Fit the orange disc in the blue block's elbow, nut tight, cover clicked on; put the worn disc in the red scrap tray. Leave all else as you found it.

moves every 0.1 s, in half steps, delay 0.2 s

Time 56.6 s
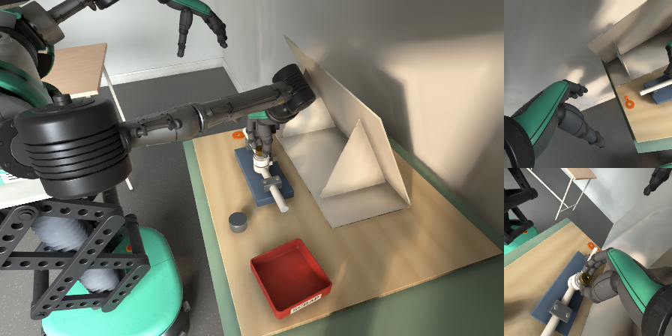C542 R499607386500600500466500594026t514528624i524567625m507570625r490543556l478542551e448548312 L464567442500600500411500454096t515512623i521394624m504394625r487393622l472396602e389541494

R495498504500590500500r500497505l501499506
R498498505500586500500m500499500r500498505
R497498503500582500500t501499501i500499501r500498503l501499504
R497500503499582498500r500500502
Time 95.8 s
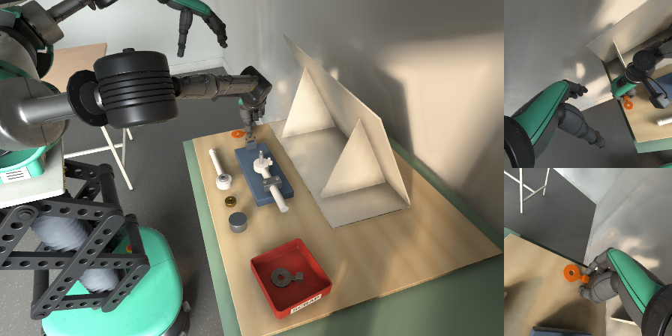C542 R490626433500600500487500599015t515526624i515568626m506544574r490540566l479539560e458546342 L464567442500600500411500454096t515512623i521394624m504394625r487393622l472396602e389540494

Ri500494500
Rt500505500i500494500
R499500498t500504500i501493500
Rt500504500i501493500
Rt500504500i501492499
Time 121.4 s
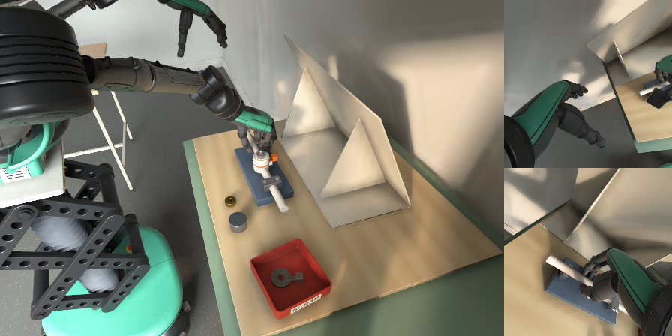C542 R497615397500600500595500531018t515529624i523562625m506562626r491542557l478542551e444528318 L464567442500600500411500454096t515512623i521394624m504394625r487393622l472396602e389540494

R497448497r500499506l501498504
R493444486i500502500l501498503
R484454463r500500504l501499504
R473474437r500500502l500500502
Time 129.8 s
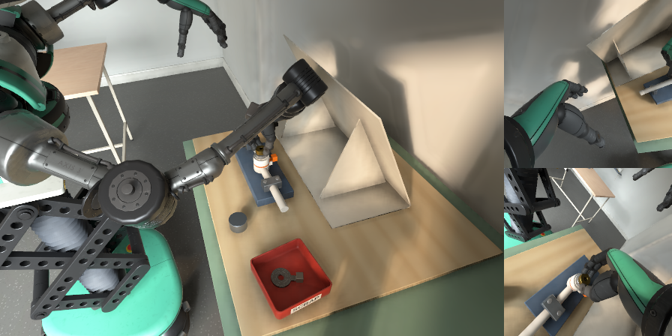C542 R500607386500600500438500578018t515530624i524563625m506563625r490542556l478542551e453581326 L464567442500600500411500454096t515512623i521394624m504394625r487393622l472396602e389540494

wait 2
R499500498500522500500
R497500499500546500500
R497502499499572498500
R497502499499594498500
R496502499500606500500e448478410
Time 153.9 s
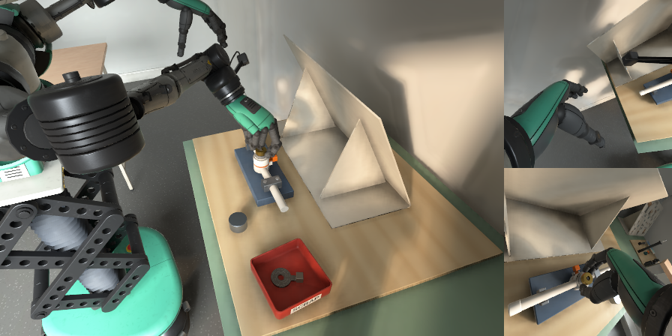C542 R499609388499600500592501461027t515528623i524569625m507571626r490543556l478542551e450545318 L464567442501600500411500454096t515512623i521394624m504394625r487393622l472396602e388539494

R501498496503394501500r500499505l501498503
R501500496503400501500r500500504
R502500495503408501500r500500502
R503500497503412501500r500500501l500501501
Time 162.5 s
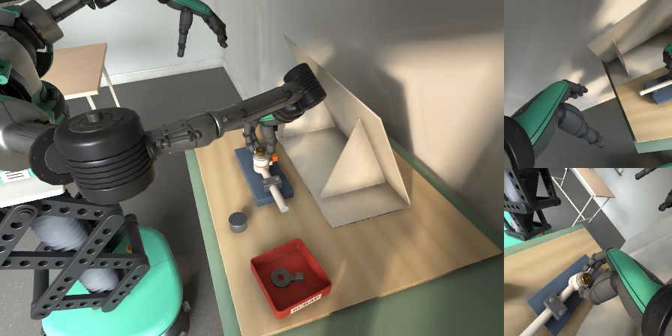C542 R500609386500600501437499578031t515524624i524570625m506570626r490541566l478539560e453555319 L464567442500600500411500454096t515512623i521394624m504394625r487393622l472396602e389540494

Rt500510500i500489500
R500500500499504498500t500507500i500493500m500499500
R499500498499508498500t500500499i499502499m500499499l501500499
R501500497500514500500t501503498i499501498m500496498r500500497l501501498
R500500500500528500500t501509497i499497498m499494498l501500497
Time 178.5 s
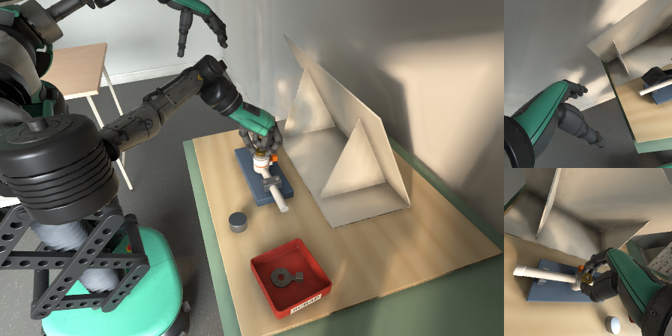C542 R499609388500600500599500490017t515533623i524564624m507567625r490543555l478542551e446550308 L464567442500600500411500454096t515512623i521394624m504394625r487393622l472396602e389540494

R498500501498568501500
R498498501498568501500
R498498501498568501500
R498500501498562501500e519496557
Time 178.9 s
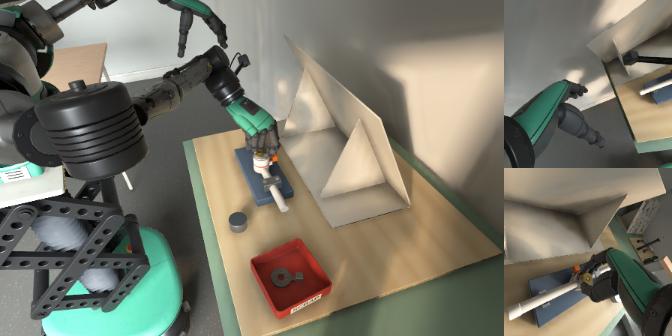C542 R499609388500600500579500439017t514533623i524563624m507567625r490543555l478542551e453546323 L464567442500600500411500454096t515512623i521394624m504394625r487393622l472396602e389540494

R496500501498546501500t504516495m498486495
R496498501500530500500
R496498501500522500500
R496500501501520502500
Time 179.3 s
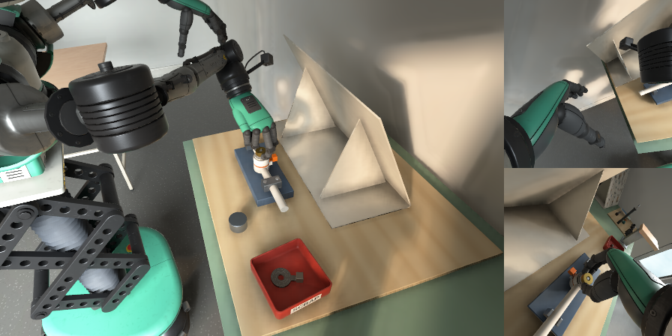C542 R500609388501600499555499416017t512533623i524563624m507567626r490543555l478542551e456546331 L464567442500600500411500454096t515512623i521394624m504394625r487393622l472396602e389540494

R496500501499520503500t506516494m500486494
R496498501498520501500
R496498501500520500500
R497498503501518502500e502492516
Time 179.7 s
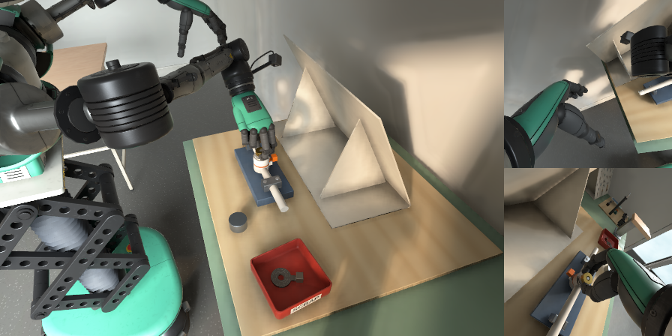C542 R500609388500600499542499409017t513533623i524563624m506567625r490543555l478542551e457547334 L464567442500600500411500454096t515512623i521394624m504394625r487393622l472396602e389540494

R497498503501512502500t507516495
R497498503
hold
hold
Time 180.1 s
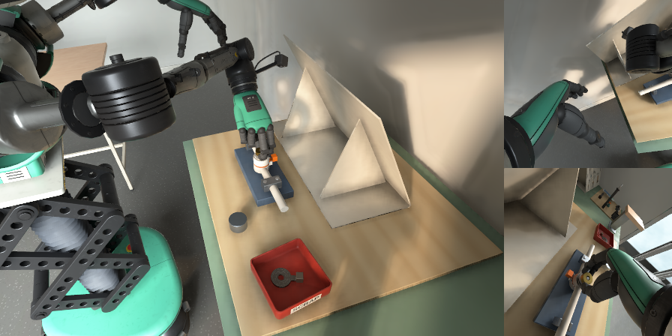C542 R500609388501600499532499405017t513533623i524564624m506567625r490543555l478542551e457546337 L464567442500600500411500454096t515512623i521394624m504394625r487393622l472396602e389540494

R498498501500500500500
hold
hold
hold
R500498500500500500500t508516494
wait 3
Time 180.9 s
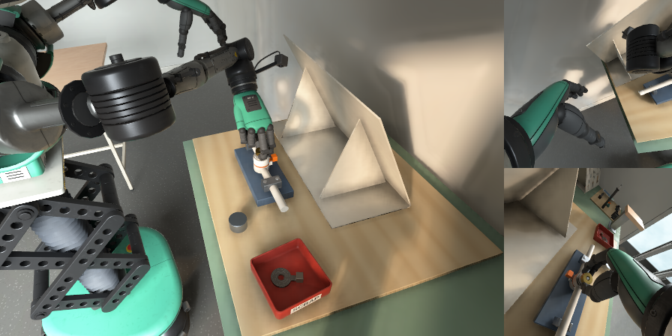C542 R500609388501600499532499405017t514533623i524563624m506566625r490543555l478542551e457546337 L464567442500600500411500454096t515512623i521394624m504394625r487393622l472396602e389540494

R499500503501500502500t506515495i498494498m499488495
R497500503503498503500t503507498i499497499m500494498
Rt500499500i501500500m501500500
R497500503501496502500i500501500m500501500
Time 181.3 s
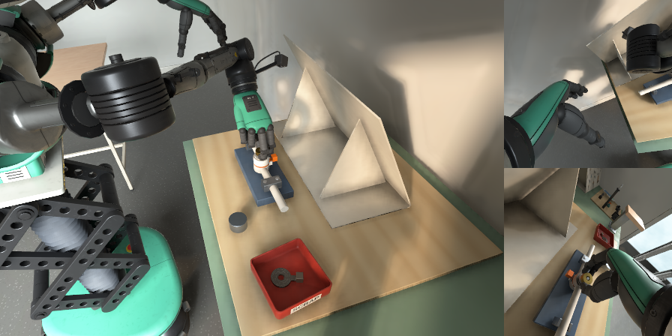C542 R500610388500600500533500406018t514533623i524564625m506567625r490543555l478542551e457546337 L464567442500600500411500454096t515512623i521394624m504394625r487393622l472396602e389540494

R497500503500488500500t500498500i500501500m500501500
R496500501500478500500t500498500i499502500m500501500
R496500499500450500500t500496500i500502499m500502499
R497500497501422502500
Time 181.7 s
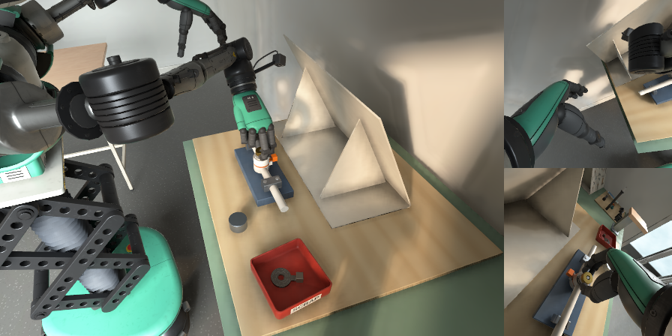C542 R499609388500600500539500408022t514531623i525567625m506570626r490543555l478542551e457546336 L464567442500600500411500454096t515512623i521394624m504394625r487393622l472396602e389540494

R497498497501406502500i500501500e471496421
R496498495502404499500t500498500r500499501l500499501
R497498497502420499500t501497501m500499501r500499502l500500503
R497498499500444500500t501497501i499501500r500499505l500499504
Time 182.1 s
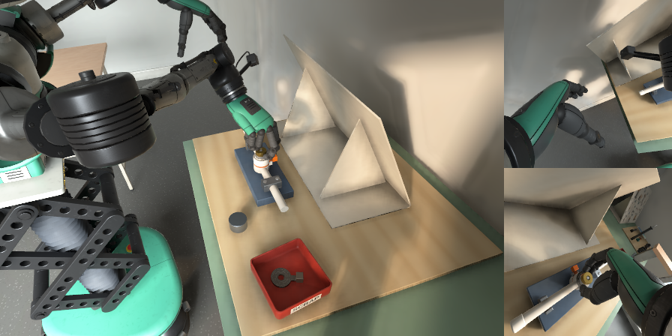C542 R499609388499600500583501444028t514527623i525569624m506571625r490543555l478542551e453546324 L464567442500600500411500454096t515512623i521394624m504394625r487393622l472396602e389540494

R498500501500470500500t501497501i499501501m500499500r500497505l501498506
R500500500r500498506
Rr500499505l500500502
Rl500500502
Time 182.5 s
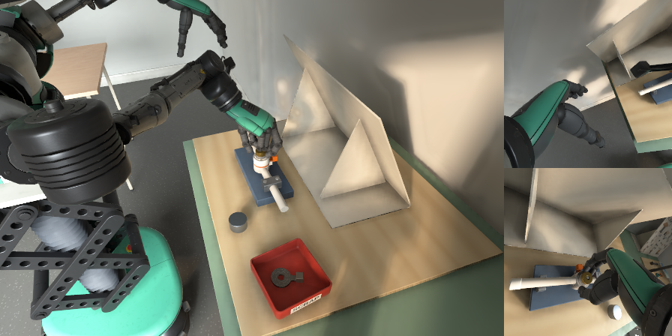C542 R498609388499600500597501477031t515524624i524570625m506570625r490540561l478540557e448548313 L464567442500600500411500454096t515512623i521394624m504394625r487393622l472396602e389540494

Rt500502500i500497500m500498500r500500502l501499502
R499500498502500499500t500508500i500494500m500492500
R499500498502502499500t500510500i500494500m500490500
Rt500504500i500497500m500501500
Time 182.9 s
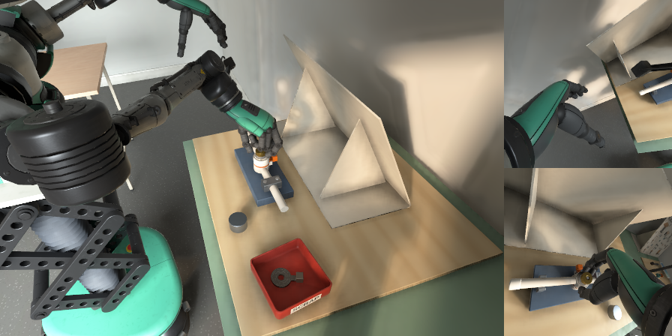C542 R499609387500600500597500477027t515526624i524567626m506568625r490540566l479539560e448548312 L464567442500600500411500454096t515512623i521394624m504394625r487393622l472396602e389540494

R496498501500502500500i500500499
R496498501500504500500t501507497i499494498m500493497r500500499l500500499
R498498501500506500500t501515495i499489497m500488496r500500497l500500497
R500498500500512500500t501518494i498487497m500486496l501500497
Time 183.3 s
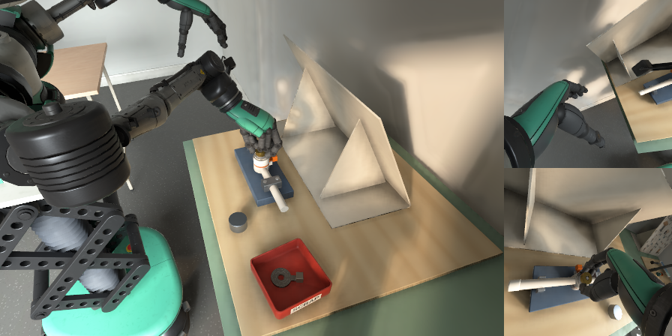C542 R498609387500600501597500475022t515531624i524567626m506569626r490540566l479539560e448548312 L464567442500600500411500454096t515512623i521394624m504394625r487393622l472396602e389540494

R498498501500520500500t502520493i498487496m499487495r500500497e509490518
R499498503500532500500t502523492m499486495r500500497l501501497
R499498503500542500500t502520493i498489497m499487495
R498498501500548500500t503522491i498489496m500485494r500500497l500500498
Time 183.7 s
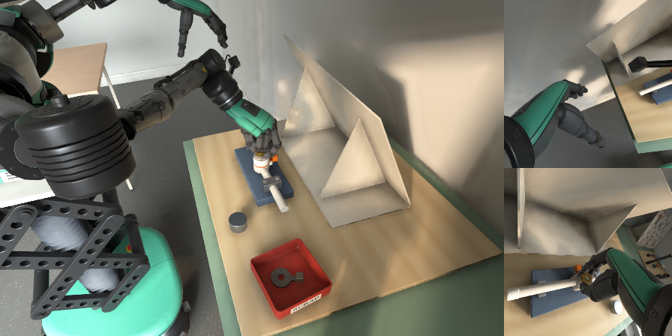C542 R499609388500600501593500464017t515532623i524563625m506566626r490540562l479539556e449548315 L464567442500600500411500454096t515512623i521394624m504394625r487393622l472396602e389540494

R498498501498552501500r500500497l500500498e517490547 Le501500502
R497498499498552501500t506522492i498490497l500500498
R497498499500552500500r500501498l500501498
R497498499500552500500
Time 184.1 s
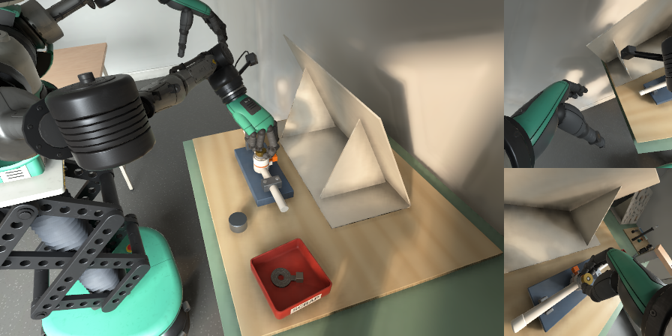C542 R499609388500600501575500434016t511533623i524561625m507568626r491540559l479540553e453546323 L464567442500600500411500454096t515512623i521394624m504394625r487393622l472396602e389540494

R498498501500548500500t510522492m498483493l500501499
R498498501498536501500t511522492r499501499l500501499e507494531
R496498501498524501500
hold
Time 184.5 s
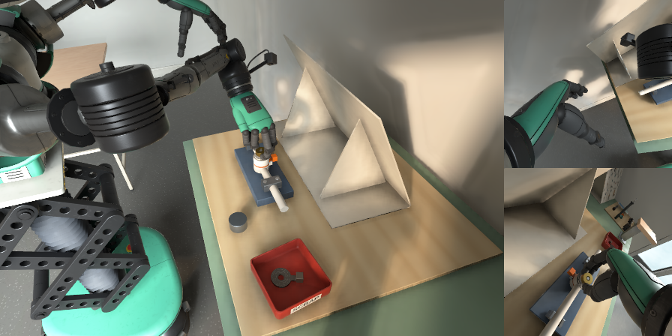C542 R500609388501600501548501413016t513534623i525561625m506568626r491540557l479541552e456546332 L464567442500600500411500454096t515512623i521394624m504394625r487393622l472396602e389540494

Rt506521492r500502499
R491498499501502502500t500516493m500481492
Rt498515494
R496496499500500500500
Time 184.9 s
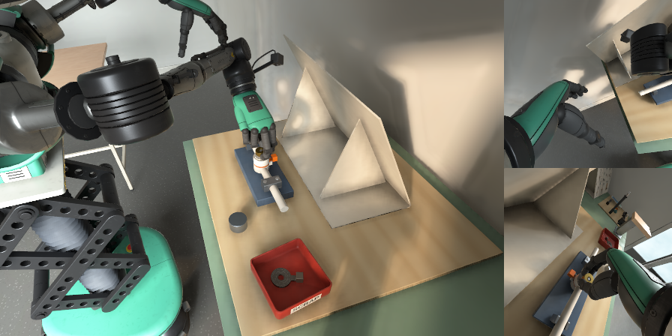C542 R500609388500600501542500409011t521537623i524560625m506568626r490542556l478541551e457545335 L464567442500600500411500454096t515512623i521394624m504394625r487393622l472396602e389540494

Rt497516494
hold
Rt496516493i498494497m498482492
Rt497514495i499495498m498484494
R492498501t499506498i500498499m499493498
R489498500t501500500i500500501m501500500
R489498500501502502500t500499500i500501500m501501500
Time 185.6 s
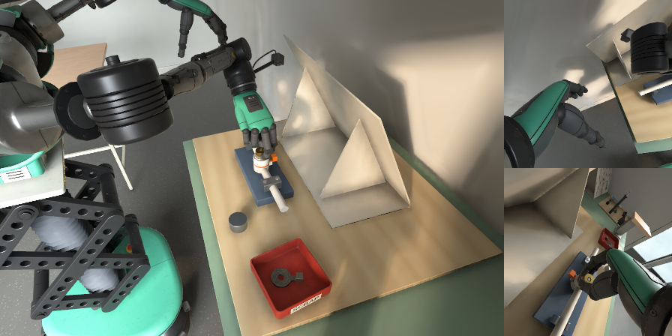C542 R500609388501600500542500409012t520536623i524559624m506568626r490543556l478541551e457546335 L464567442500600500411500454096t515512623i521394624m504394625r487393622l472396602e389540494

Rt500498500i499501500m501501500
R494496500t499497500i499501499m500501499
R495492498t499495500i499503499m500503499
R494480496498496501500t497488501i499511500m499508499r500497503l501498503
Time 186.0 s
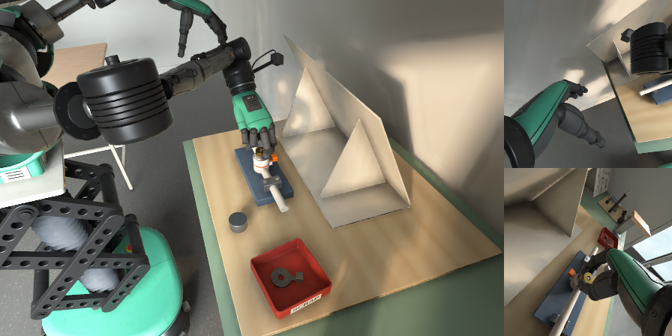C542 R500609388500600501541501409017t521534623i525563625m508571627r490543556l478541551e457546335 L464567442500600500411500454096t515512623i521394624m504394625r487393622l472396602e389540494

R493466492500492500500t496483501i499517499m499511499r500498506l500498505
R491464476500474500500t496486501i499515500m499506500r500499505l500499504
R485470452500452500500i500506500m499501500r500500503l500500502
R477484425501428502500t498497500i500499501r500500502l500500502
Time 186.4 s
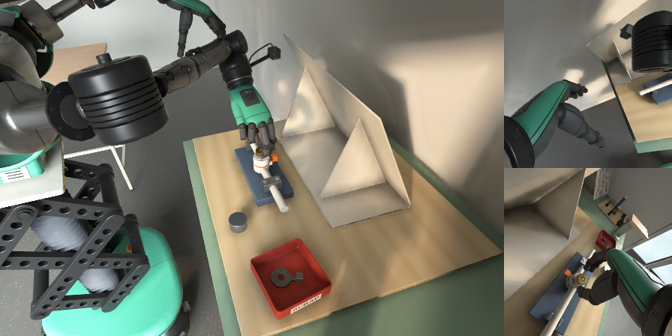C542 R499604387500600500546500411044t518520624i524578625m507580625r490540560l478539555e456544333 L464567442500600500411500454096t515512623i521394624m504394625r487393622l472396602e389540494

R471496408501410502500r500500502
R467504403500402500500t499499500r500500502l500500502
R466510406502402499500r500500502
R468526412501408502500r500500502l501500502
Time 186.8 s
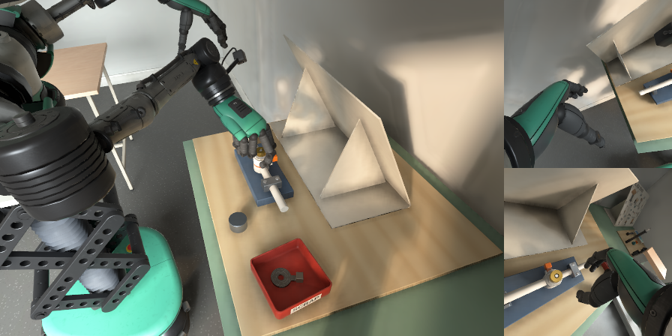C542 R494602371499600500586501450050t515515624i524580626m506580625r490540563l478539557e445548308 L464567442500600500411500454096t515512623i521394624m504394625r487393622l472396602e389540494

R471546419500418500500r500500502e353602424
R478558434500434500500e377582455
R485560452500452500500e411554477
R492548471500470500500
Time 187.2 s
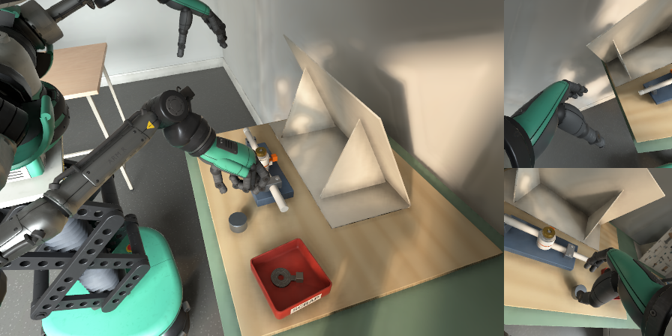C542 R487610352500600500599500517050t515515624i523579626m506580625r490540566l479539559e409573281 L464567442500600500411500454096t515512623i521394624m504394625r487393622l472396602e389540494

R495530487500486500500
R498514494
hold
hold
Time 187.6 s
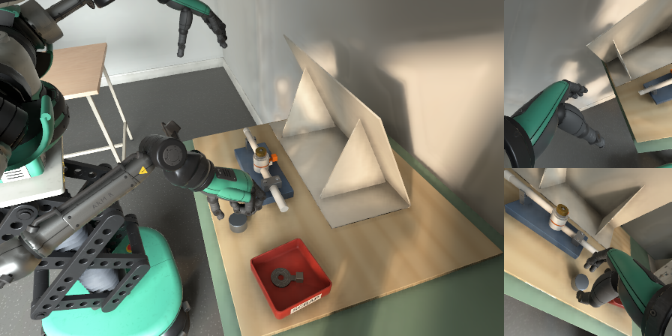C542 R485617348500600500595500531050t515515624i523579626m506580625r490540566l479539559e402576280 L464567442500600500411500454096t515512623i521394624m504394625r487393622l472396602e389540494

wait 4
R500504500
R499508498
R499514496
R499520496500498500500
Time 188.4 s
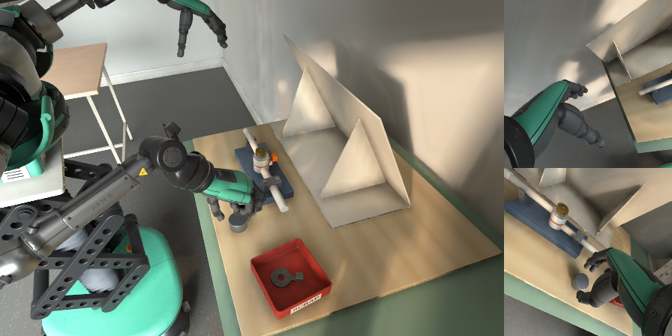C542 R485618348500600500595500530050t515515624i523579626m506580625r490540566l479539559e402576280 L464567442500600500411500454096t515512623i521394624m504394625r487393622l472396602e389540494

R499524498
R500526500
R500520500
R500512500
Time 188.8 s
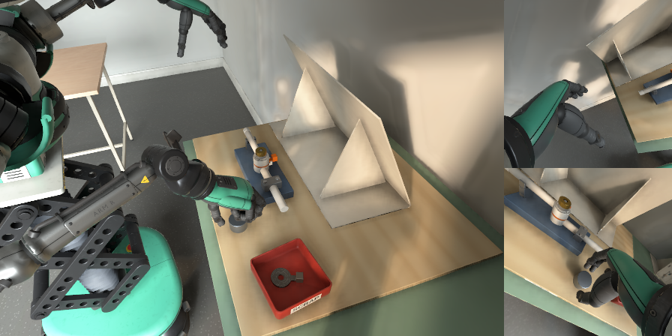C542 R485622347500600500595500531050t515515624i523579626m506580625r490540566l479539559e401576280 L464567442500600500411500454096t515512623i521394624m504394625r487393622l472396602e389540494

R500504500
hold
hold
hold
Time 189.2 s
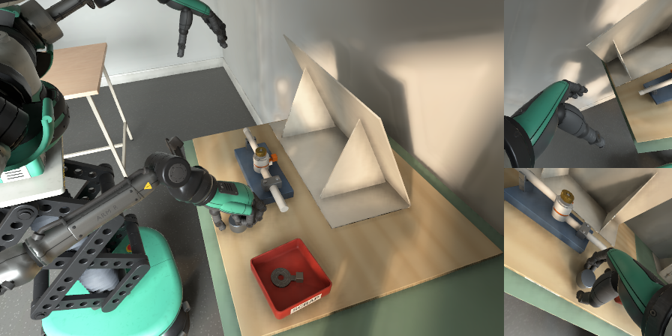C542 R485625347500600500595500531050t515515624i523579626m506580625r490540566l479539559e401576280 L464567442500600500411500454096t515512623i521394624m504394625r487393622l472396602e389540494

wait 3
Rt500505500i500494500m500494500
Rt500511500i500489500m500489500
Rt500512500i500488500m500488500
Rt500510500i500494500
Rt500504499i500496499m500497499
Rt502518495i499491497m500492496r500500498l500500498
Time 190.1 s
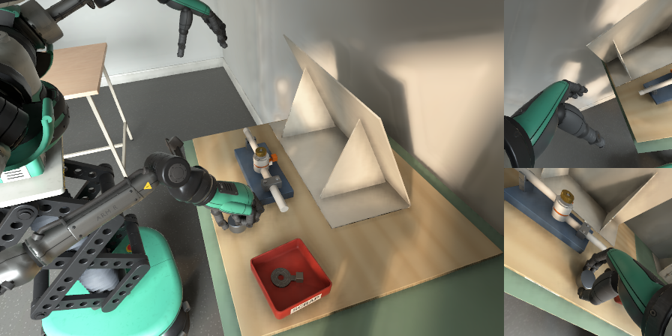C542 R485625347500600500595500531034t515522625i524571626m506571626r490540566l479539559e401576280 L464567442500600500411500454096t515512623i521394624m504394625r487393622l472396602e389540494

Rt503530490i498485495m500486494r500500497
Rt503533488i498484495m500485494r500500497l501500497
Rt503534488i498482495m499483494r500500497
R500498500t503533488i497482495r500500497l501501498
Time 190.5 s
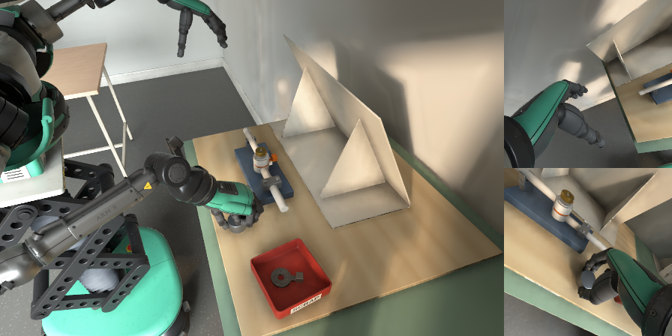C542 R485625347500600500595500531031t515523624i524569625m506570625r490540564l479539558e401576280 L464567442500600500411500454096t515512623i521394624m504394625r487393622l472396602e389540494

R500492500r500500497l500500498e498508501
R501480502r500500497l500500498
R504458511
R508438523r500501497l500501498
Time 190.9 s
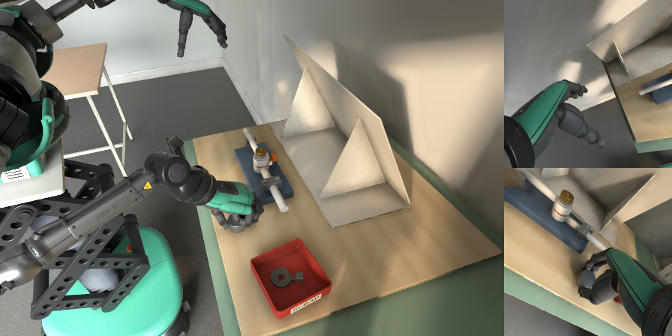C542 R485624347500600500595500531030t515524624i524569625m505569625r490540560l479540555e401576280 L464567442500600500411500454096t515512623i521394624m504394625r487393622l472396602e389540494

R514422538
R519418553
R525434570r499501499l500501499
R529454581
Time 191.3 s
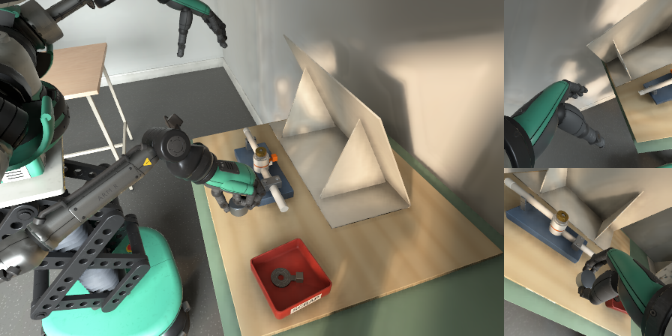C542 R488610353500600500595500531030t515524624i524569625m505569625r490541557l479541552e411571282 L464567442500600500411500454096t515512623i521394624m504394625r487393622l472396602e389540494

R532476593
R534490600r500501499
R532498593
R526500578e557454558
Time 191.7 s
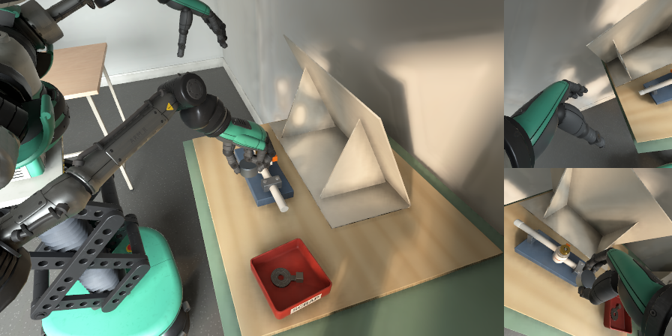C542 R493602368500600500595500531030t515524624i524569625m505569625r490542557l478542552e425561288 L464567442500600500411500454096t515512623i521394624m504394625r487393622l472396602e389540494

R518504549e535468538
R508504523
R502504506
R500502500
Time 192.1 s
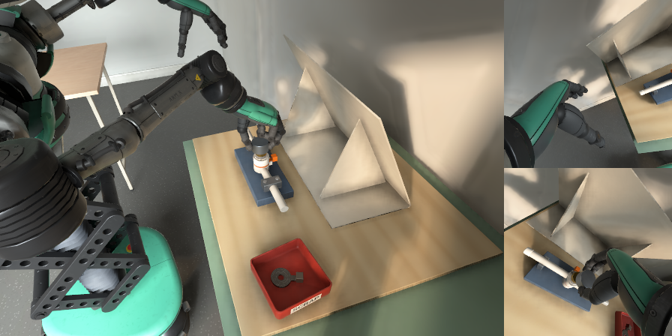C542 R499602385499600500595501531030t515524624i524569625m505569625r490542556l478542551e439552300 L464567442500600500411500454096t515512623i521394624m504394625r487393622l472396602e389540494

hold
R500500500
Rt502533488r500501500
hold
hold
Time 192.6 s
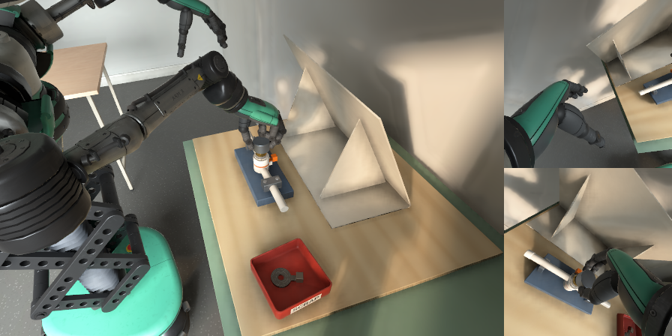C542 R500603386500600500595500531030t515524624i524569625m505569625r490542556l478542551e439551300 L464567442500600500411500454096t515512623i521394624m504394625r487393622l472396602e389540494

R499500503
R498502505
R496506506
R496510506
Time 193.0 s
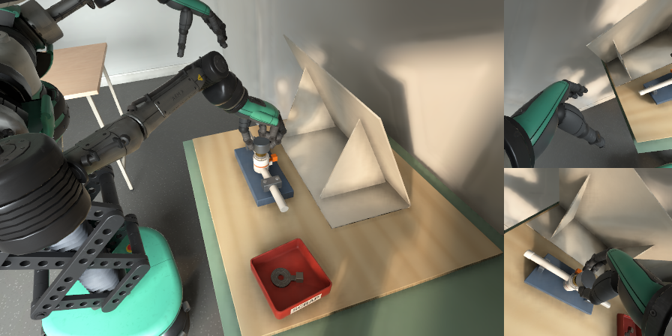C542 R499603386500600500595500531030t515524624i524569625m505569625r490543556l478542551e440551301 L464567442500600500411500454096t515512623i521394624m504394625r487393622l472396602e389540494

R498516505
R499520503
R498516501
R498510501
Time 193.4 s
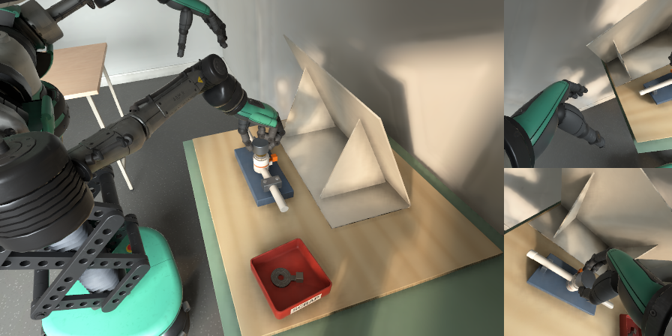C542 R499605387500600500595500531030t515524624i524569625m505569625r490543556l478542551e440551301 L464567442500600500411500454096t515512623i521394624m504394625r487393622l472396602e389540494

R500504500
hold
hold
hold
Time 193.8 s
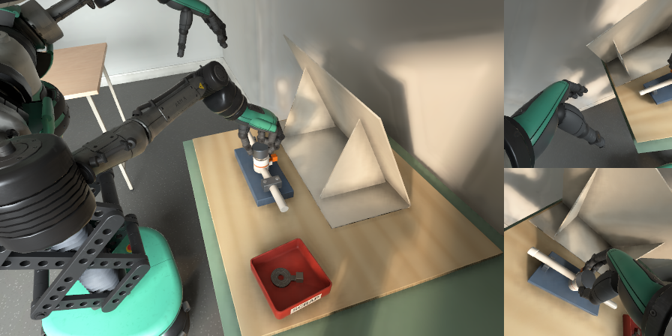C542 R499608387500600500595500531030t515524624i524569625m505569625r490543556l478542551e440552301 L464567442500600500411500454096t515512623i521394624m504394625r487393622l472396602e389540494

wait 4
R498500501
R498502501
R500506500
R500510500
R500512500
R497514499
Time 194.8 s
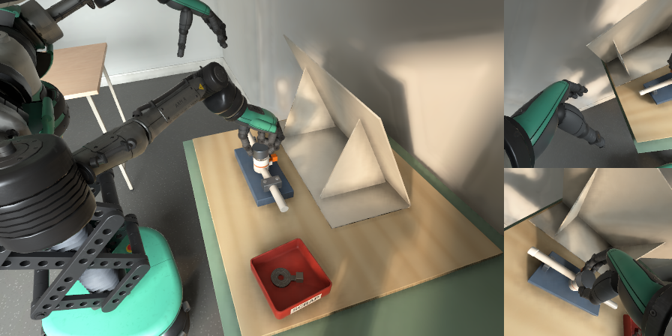C542 R499609387500600500595500531030t515524624i524569625m505569625r490543556l478542551e441552301 L464567442500600500411500454096t515512623i521394624m504394625r487393622l472396602e389540494

R497518499500500500500
R497522499
R499522498
R499522498
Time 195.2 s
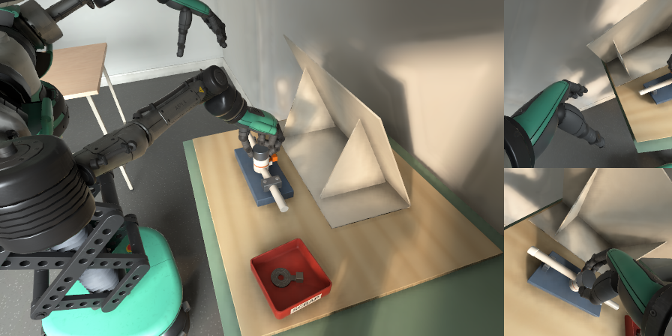C542 R499610387501600501595499531030t514524624i524569625m505569625r490543556l478542551e441552301 L464567442500600500411500454096t515512623i521394624m504394625r487393622l472396602e389540494

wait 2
Rt501517496i499491498m501491498
R499518498498500505500t501500500i500499500m500499500
R497514499t500499500i500501500m500501500
R497506499t500499500i500502500m500501500
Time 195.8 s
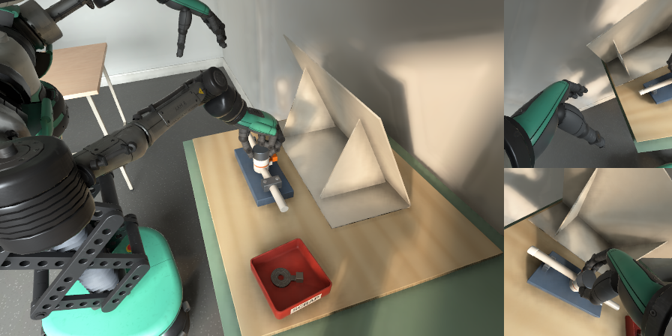C542 R499610387501600501595499531031t514524624i524569625m505570625r490543556l478542551e441553301 L464567442500600500411500454096t515512623i521394624m504394625r487393622l472396602e389540494

R497494499t500499500i499502500m500501500
R499486498t500498500i499502500m500502500
R499476498t500492500i500508500m500508500r500498503l500499501
R500466494t501489500i500513499m501513499r500497504l501497503
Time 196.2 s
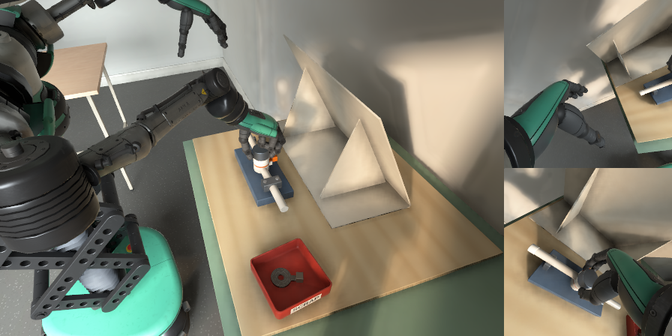C542 R499611387499600500595501531036t514522624i524572626m505573626r490543556l478542551e441553302 L464567442500600500411500454096t515512623i521394624m504394625r487393622l472396602e389540494

R500454481500502500500i500510500m501508500r500498507l500498505
R499446462i500504500m501503500l500499503
R497442439500502500500r500500504l500500502
R495442423500502500500i500499500l501500502
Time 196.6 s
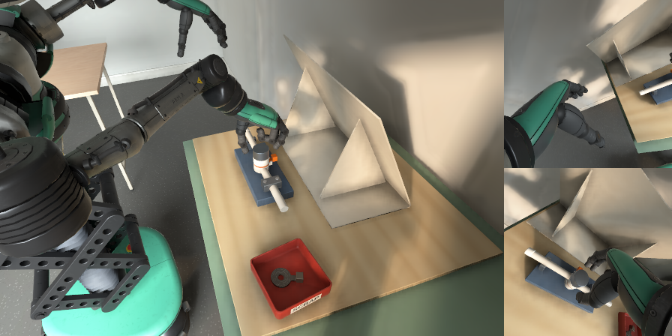C542 R499601383499600500595501530058t515511624i524584626m506583626r490540563l478539556e438553298 L464567442500600500411500454096t515512623i521394624m504394625r487393622l472396602e389540494

R495442417500504500500i500499500r500500502
R496444414l500500502
R498448418499502503500l500500502
R499452426499502503500
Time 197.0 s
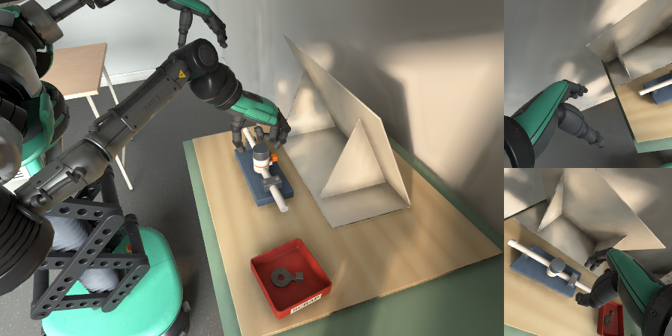C542 R498591368500600500596500528058t515510624i524583626m506583626r490540565l479539558e430557291 L464567442500600500411500454096t515512623i521394624m504394625r487393622l472396602e389540494

R499462445498502501500
R498476465
R498488484
R500496494
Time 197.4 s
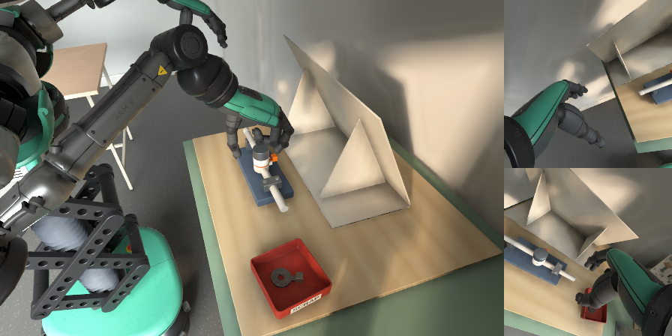C542 R497581353499600500596501527058t515510624i524583626m506583626r490540566l479539559e422562286 L464567442500600500411500454096t515512623i521394624m504394625r487393622l472396602e389540494

hold
hold
hold
hold
